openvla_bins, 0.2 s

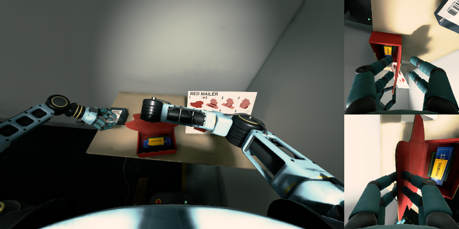R -82 -4 593, -7 3 100, 10 99 -3, 0, tips 19 -7 130, 19 6 130, -19 6 130, -19 -7 131. L -322 37 615, 62 34 71, -27 -76 59, 33, tips 19 25 131, 19 -25 131, -19 -25 131, -19 25 131. Base. Head 0 52. Camera 731, 0 -61 -79

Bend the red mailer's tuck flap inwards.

129 138 127 163 125 131 0 128 128 128 128 128 128 128 128 128 128 128 128 128 128 128 128 128 128 77 128 128 128 128 128 128 128 128 128 128 128 128 128 128 128 128 128
